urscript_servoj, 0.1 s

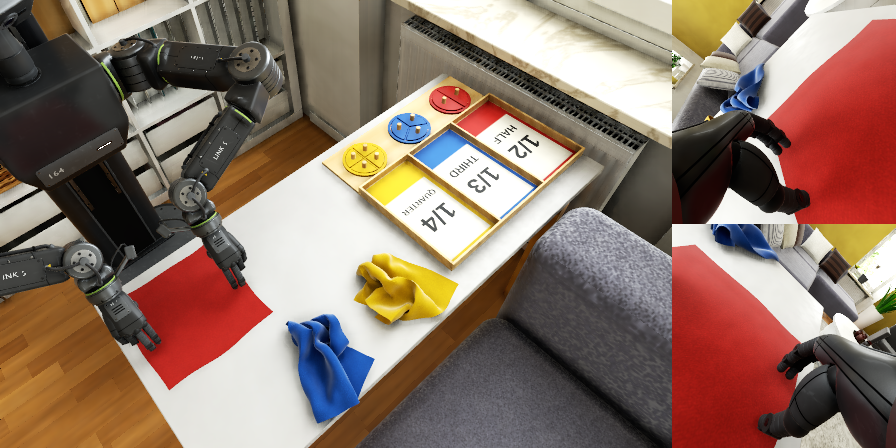R joints 103 38 -119 119 47 -67 99, 510 -117 23, 2 0 -100, 100 -6 2, 49, tips 12 9 104, 20 70 106, 5 70 106, -8 34 55, -18 32 50. L joints 100 35 -115 115 48 -65 93, 521 84 23, 2 0 -100, -100 5 -2, 49, tips 12 -9 105, 20 -70 105, 6 -70 105, -9 -34 56, -18 -33 50. Torso joints 509. Base. Camera 1088 -72 926, -45 37 -81, 69 73 -5
servoj([1.8025, 0.6652, -2.0825, 2.0765, 0.8239, -1.1664, 1.7273]) # right
rq_move(100) # right
set_thumb([0.012, 0.009, 0.104]) # right
set_index([0.020, 0.070, 0.106]) # right
set_middle([0.005, 0.070, 0.106]) # right
set_ring([-0.008, 0.034, 0.055]) # right
set_little([-0.018, 0.032, 0.050]) # right
servoj([1.7463, 0.6023, -2.0115, 2.0065, 0.8299, -1.1315, 1.6179]) # left
rq_move(100) # left
set_thumb([0.012, -0.009, 0.105]) # left
set_index([0.020, -0.070, 0.105]) # left
set_middle([0.006, -0.070, 0.105]) # left
set_ring([-0.009, -0.034, 0.056]) # left
set_little([-0.018, -0.033, 0.050]) # left
set_torso([0.509])
set_base([0.000, 0.000, 0.0000])

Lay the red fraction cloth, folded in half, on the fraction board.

servoj([1.7860, 0.6617, -2.0870, 2.0677, 0.8049, -1.1602, 1.7341]) # right
set_little([-0.017, 0.032, 0.050]) # right
servoj([1.7306, 0.5986, -2.0162, 1.9977, 0.8113, -1.1245, 1.6225]) # left
rq_move(99) # left
set_index([0.020, -0.071, 0.105]) # left
set_middle([0.005, -0.071, 0.105]) # left
set_ring([-0.009, -0.034, 0.055]) # left
set_base([0.000, 0.000, -0.0002])
